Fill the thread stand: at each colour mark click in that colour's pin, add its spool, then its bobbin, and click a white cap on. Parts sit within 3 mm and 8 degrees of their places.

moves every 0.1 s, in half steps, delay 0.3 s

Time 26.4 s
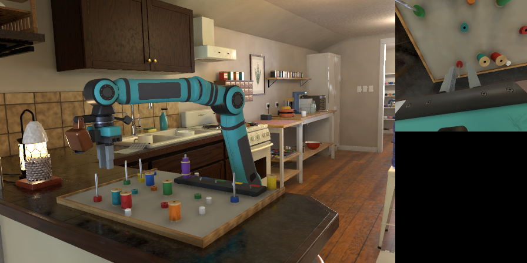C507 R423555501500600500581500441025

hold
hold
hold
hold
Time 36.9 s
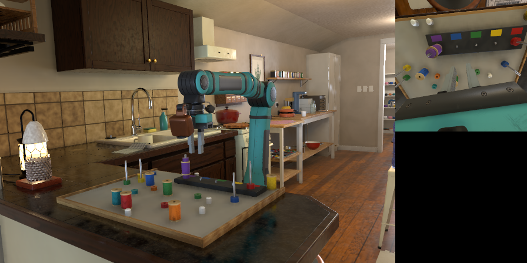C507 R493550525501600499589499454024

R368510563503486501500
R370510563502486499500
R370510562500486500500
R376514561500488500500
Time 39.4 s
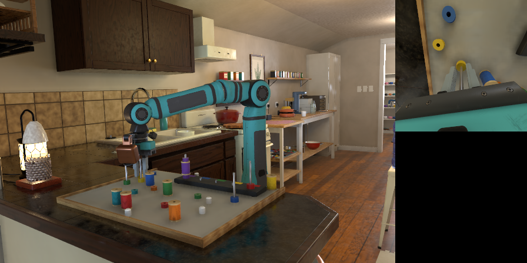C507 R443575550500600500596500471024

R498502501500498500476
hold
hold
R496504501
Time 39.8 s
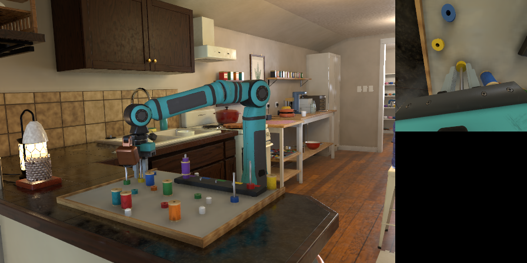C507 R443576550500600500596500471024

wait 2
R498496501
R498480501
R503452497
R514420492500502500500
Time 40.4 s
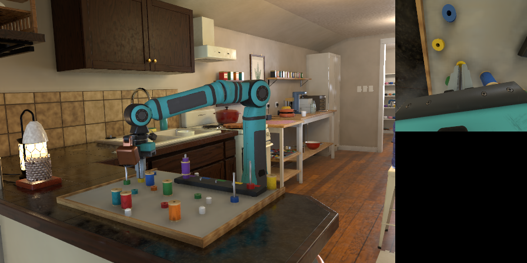C507 R443576550500600500596500472006

R536406481500504500500
R566412468501506498500
R592432458501510498500
R610456449499512498500
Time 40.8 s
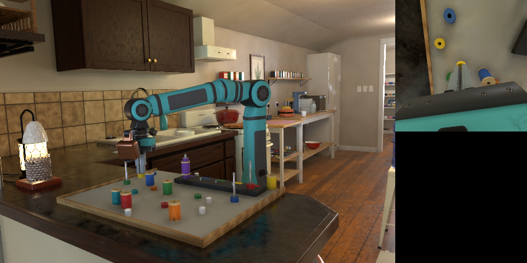C507 R444570550500600500596500472006

R619476445499514498500
R622488443499516498500
R622496442499518498500
R624500443499520498500
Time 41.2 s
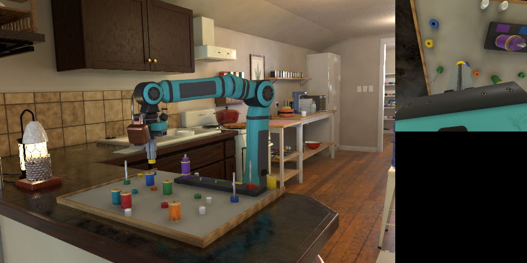C507 R457556544500600501594500467006

R624502443499520498500
R624502443499520498500
R623504441499518498500
R623506442499518498500
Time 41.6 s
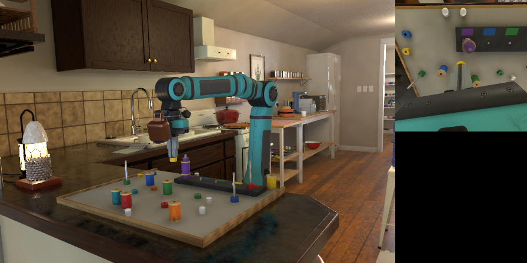C507 R478554534500600501591500458006

R623510442499516498500
R623516441499516498500
R616530444499514498500
R602546452499510498500
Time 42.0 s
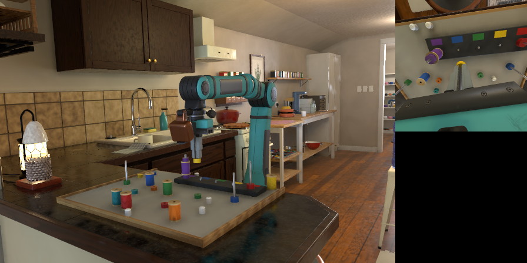C507 R496554526500600501586501450006

R577556464499506498500
R547556479499504498500
R519542489
R503526498
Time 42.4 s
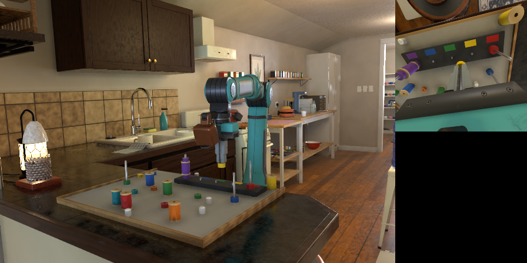C507 R516557517500600501582501442006

hold
hold
hold
R494514499
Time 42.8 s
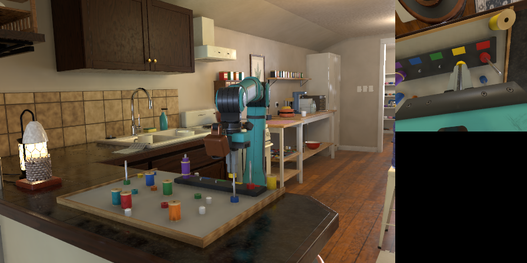C507 R525565513500600500580500441006

R496526501
R496534501
R497534500
R497532500
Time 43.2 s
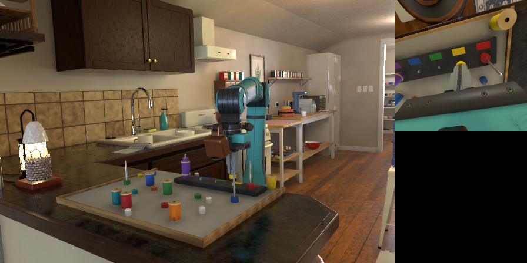C507 R525566513500600500580500441006

R497534500
R496542501
R496552501
R496548501
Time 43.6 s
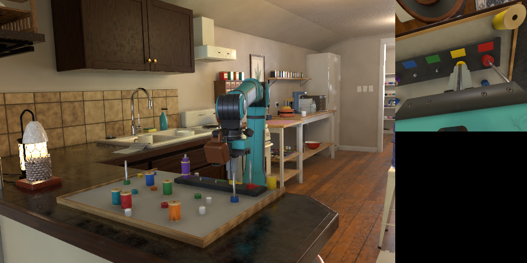C507 R525570513500600500580500441006

hold
hold
hold
R496524501
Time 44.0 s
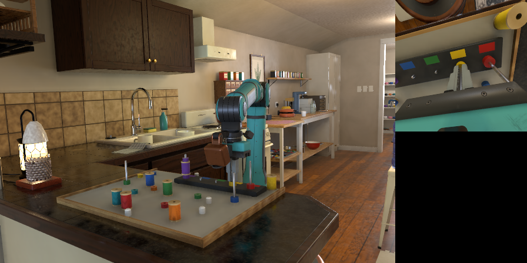C507 R525572513500600500580500441006

R496508501502500499518
R496504501
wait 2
R497500502
R497486502
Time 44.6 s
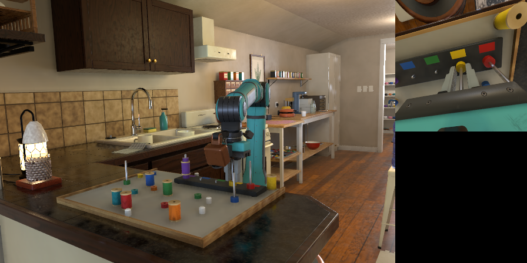C507 R525572513500600500580500441023

R497464502
R496426501
R494398502
R485390503
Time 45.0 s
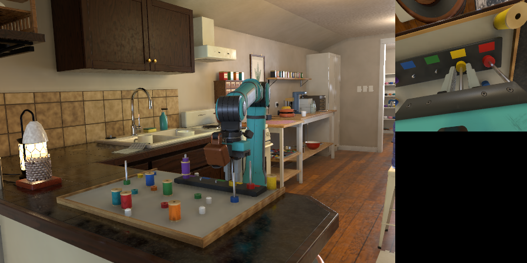C507 R525572513500600500580500441024

R470406510
R435440520
R401470531
R372492539
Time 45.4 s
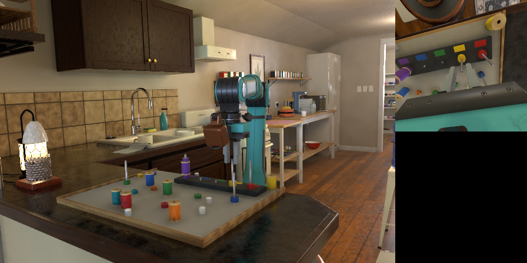C507 R524555513500600500581500441024

R360504543
R357508546
R357510546
R358508547
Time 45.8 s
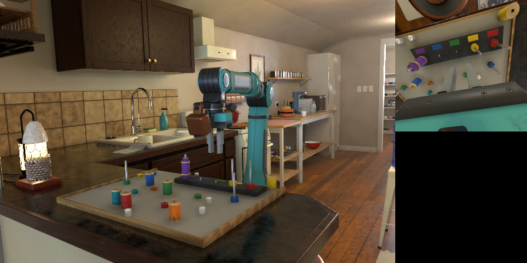C507 R509549518501600500580500441024

R357510549
R356510547
R356510547
R357510546
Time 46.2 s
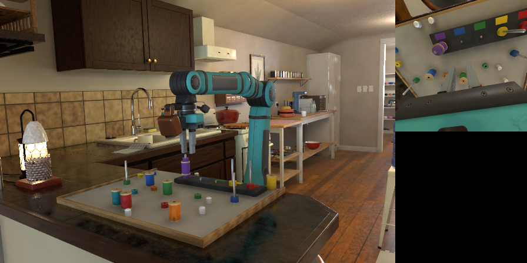C507 R489550525501600500580499441024

R357510546
R357510546
R357510546
R363514544
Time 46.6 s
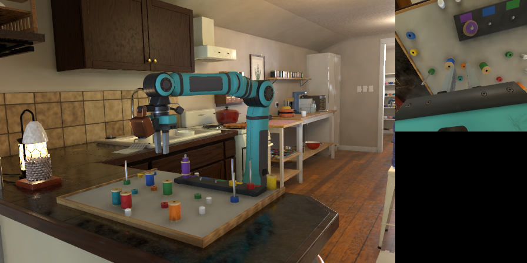C507 R463551533501600500580499441024

R375520540
R405526530
R438530521
R468524511
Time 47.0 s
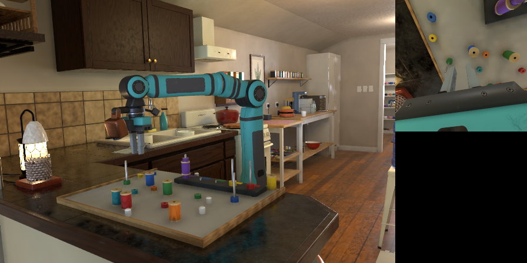C507 R441552541501600500580499441024

hold
hold
hold
hold
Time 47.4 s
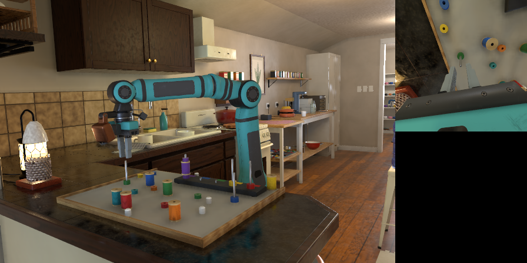C507 R431555544500600500580500441024

hold
hold
R498504501
hold
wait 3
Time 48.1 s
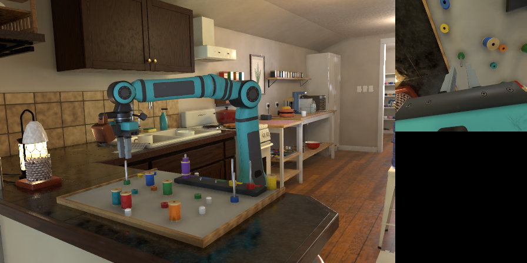C507 R431556544500600500580500441024

R497520500
R497538500
R497560500
R497572500
R497580500
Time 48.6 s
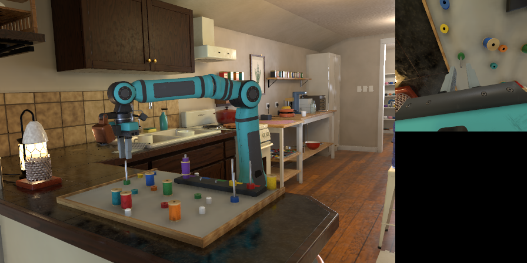C507 R431557544500600500580500441024

R497580500
R497570500
R497554500
R498534501
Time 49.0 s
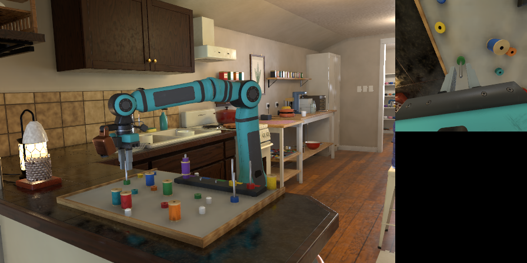C507 R431566544500600500580500441024

R496518501
hold
hold
R497504500500500500476
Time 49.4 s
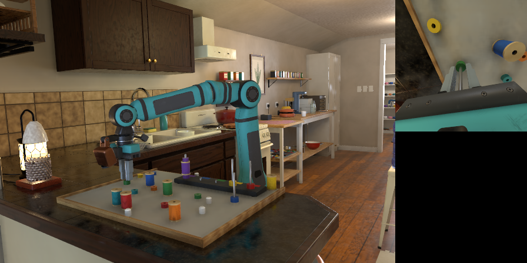C507 R431576544500600500580500441024

hold
hold
hold
R498500501
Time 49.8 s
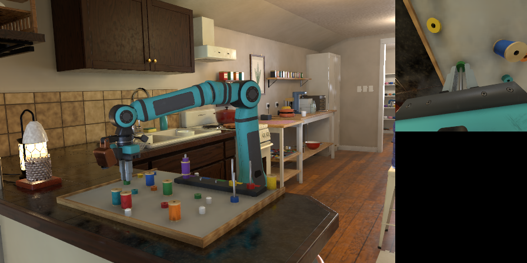C507 R431576544500600500580500441008

R498488501
R500468500
R512440496
R533420491
R567424483
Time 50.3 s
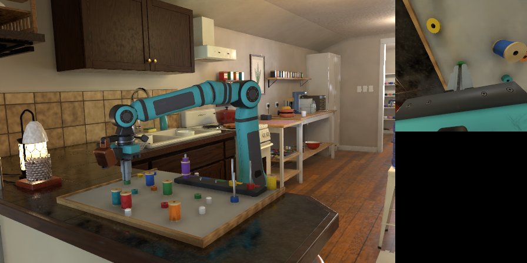C507 R431576544500600500580500441006

R595440474
R616468469
R625486465
R630500464
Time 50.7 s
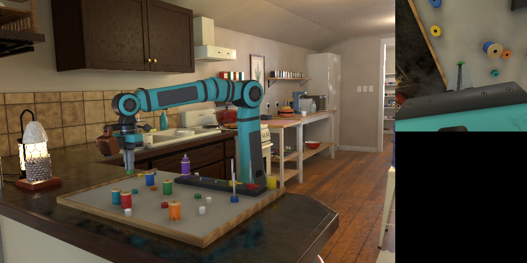C507 R434566543500600500581500441006

R630506464
R630506464
R630506464
R630508464
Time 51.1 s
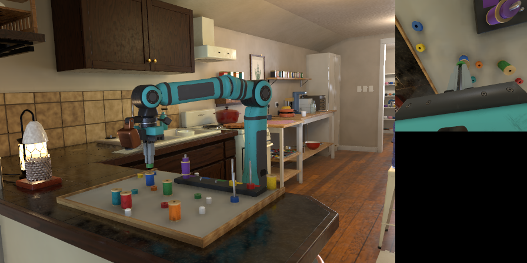C507 R456560537499600501580501441006

R631508465
R631508465
R628510465
R624514466
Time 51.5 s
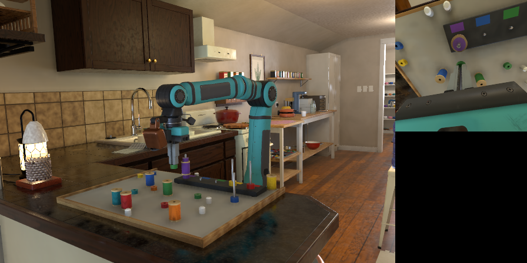C507 R475560532499600501581501441006

R611518468
R582524477
R551526485
R521522492
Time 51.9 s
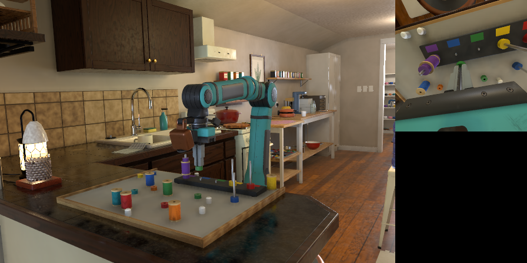C507 R500561526499600501580501441006

R505516496
hold
hold
hold
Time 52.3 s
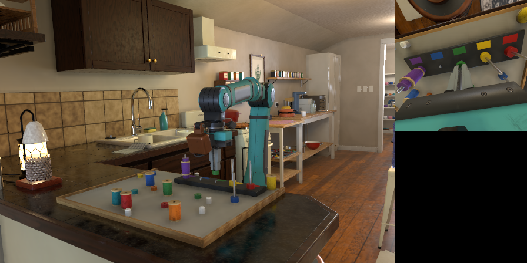C507 R512565523500600500580500441006

hold
hold
R497514500
R497526500
R496534501
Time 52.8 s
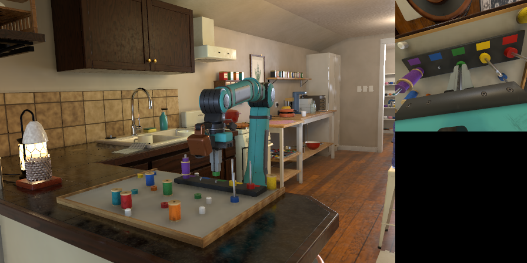C507 R512566523500600500580500441006

R496534501
R496532501
R496532501
R497544500
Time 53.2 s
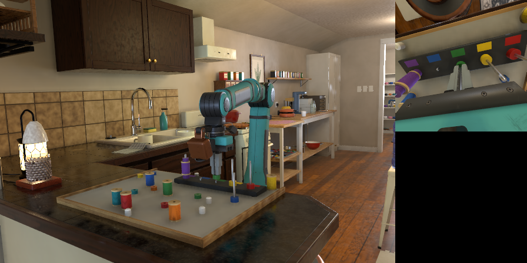C507 R512568522500600500580500441006

R497556500
R497552500
hold
hold
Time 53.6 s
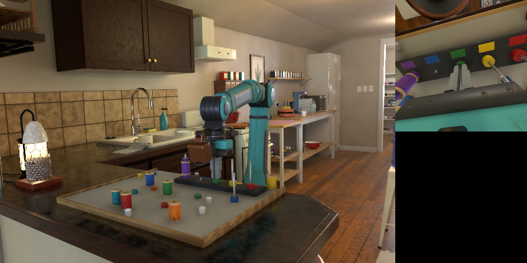C507 R512572522499600499580500441006

hold
R497526500
R498508501502500499518
R498504501
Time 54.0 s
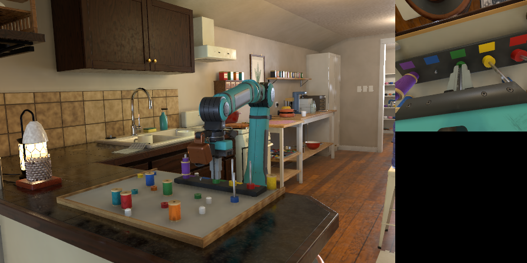C507 R511572522500600500580500441006

hold
R497504502
R497500502
R497486502
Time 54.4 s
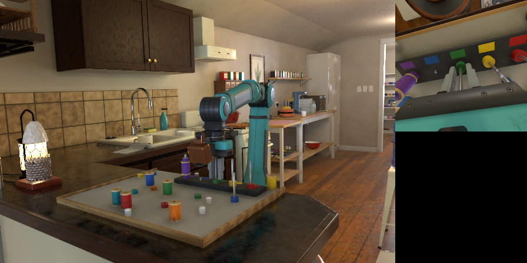C507 R512572522500600501581500441024

R497464502
R496428501
R496400498
R498394491
R503410478
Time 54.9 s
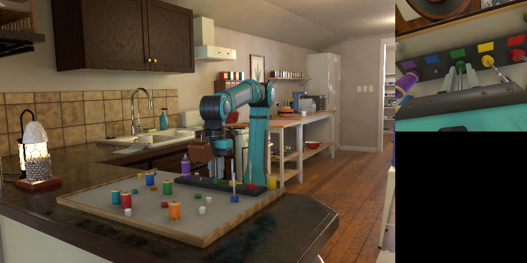C507 R512570522500600501581500441024

R512446446
R524482411
R532510382
R535524369
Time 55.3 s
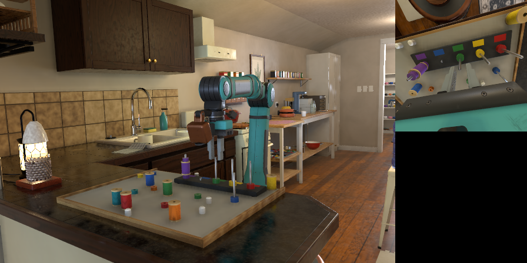C507 R512554521500600500581500441024

R538526373
R536524384
R529520411497500500500
R518514437
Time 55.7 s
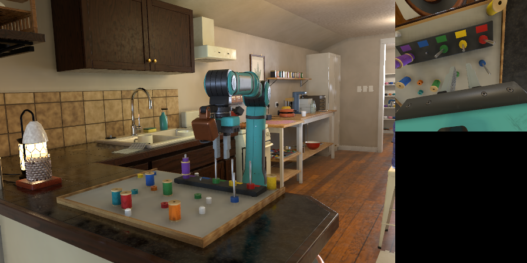C507 R516551507500600501580500441024

R508510467
R502504486
hold
hold
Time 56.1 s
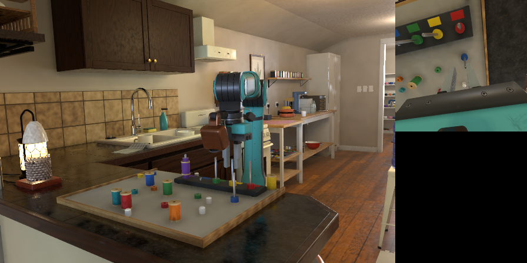C507 R522555488500600501581501441024

hold
hold
hold
hold
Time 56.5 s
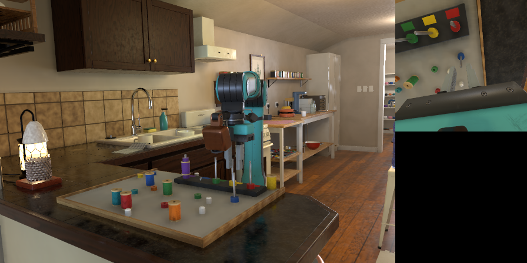C507 R523555486500600500581500441024

R494502502
hold
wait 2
R496518501
R496536501
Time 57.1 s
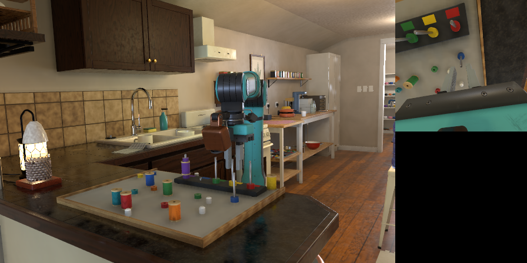C507 R523555486500600500581500441024

R496558501
R496572501
R496580501
R496580501
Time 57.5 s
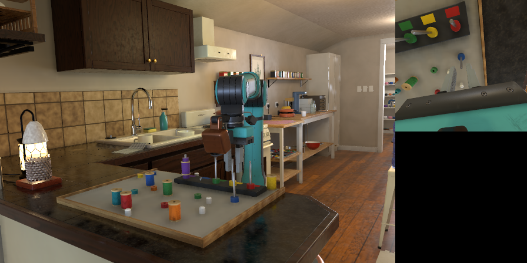C507 R523558486500600500581500441024

R497568500
R498552501
R497532502
R496518501
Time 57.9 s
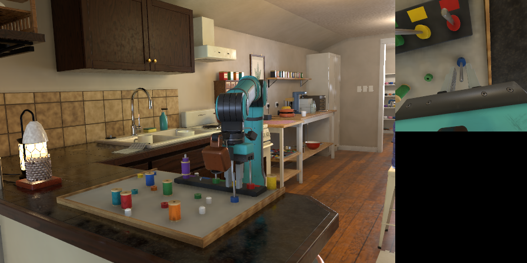C507 R523571486500600500581500441024

R496508501
hold
hold
R496502501500500500476
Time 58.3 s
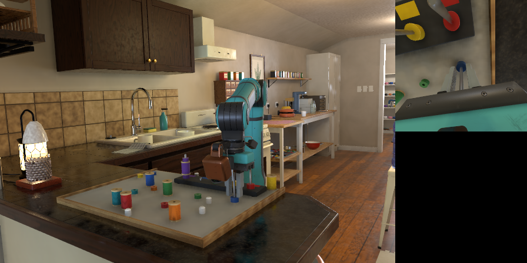C507 R523576486500600500581500441024

hold
hold
hold
R497496502
R494482505
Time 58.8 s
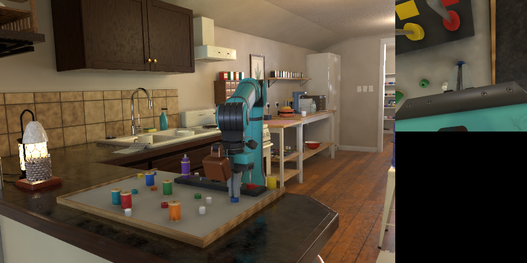C507 R523576486500600500581500441006

R485460521
R472442546
R459428572
R451422588
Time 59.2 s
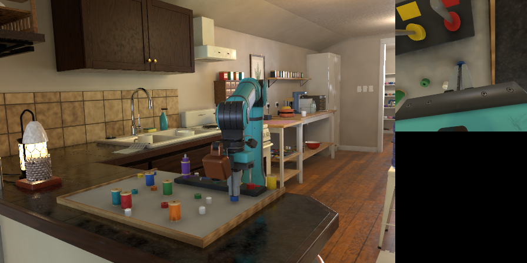C507 R523574486500600500581500441006

R446420595
R444422593
R443426594
R442428597
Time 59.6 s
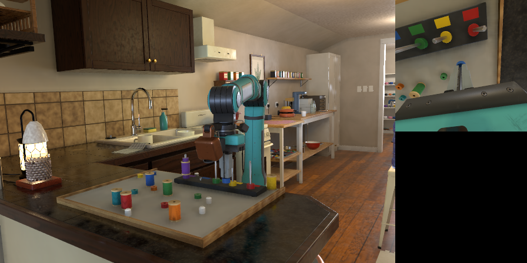C507 R517562498500600499581500441006

R442440600
R442458603
R444496596
R452540583
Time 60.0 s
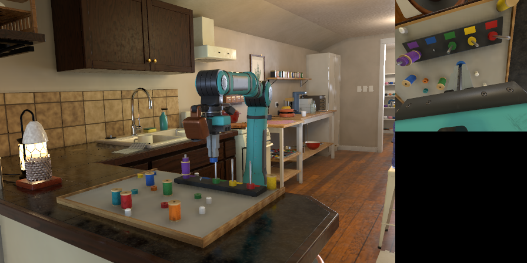C507 R508549513500600499581499441006

R464578559
R476602535
R485600516
R492580506
